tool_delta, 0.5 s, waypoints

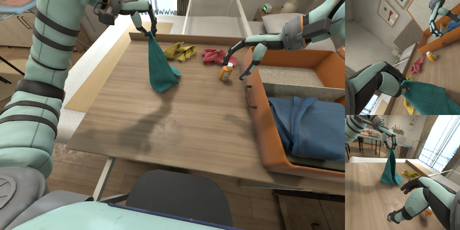R 177 232 293, -42 88 -21, -45 -1 89, 61, tips 12 2 105, 18 76 106, 3 76 105. L -76 188 417, 23 95 19, -75 30 -59, 1, tips 12 -32 104, 17 -47 105, 4 -46 104. Base. Head 9 49. Camera 426, -2 86 50, 100 3 0

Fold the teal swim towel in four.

R500500500500500500501t500500500i500500500m500500500 L493572526502501501499t502485494i500510496m500504498 B500500500
